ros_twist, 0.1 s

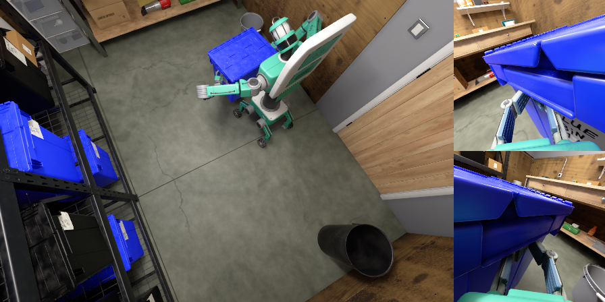R 493 -269 547, 76 64 -8, 65 -76 8, 0. L 490 254 547, 77 -64 -8, -64 -76 -8, 0. Base. Camera -538 995 2130, 22 -20 -96, -59 -80 4

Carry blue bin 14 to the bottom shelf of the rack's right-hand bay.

right_twist: {linear: {x: -0.008, y: 0.012, z: 0.003}, angular: {x: -0.01, y: 0.00, z: -0.05}}
right_gripper: {position: 0.000}
left_twist: {linear: {x: -0.001, y: 0.011, z: 0.005}, angular: {x: 0.00, y: 0.00, z: 0.00}}
left_gripper: {position: 0.000}
cmd_vel: {linear: {x: 0.000, y: 0.000}, angular: {z: 0.00}}
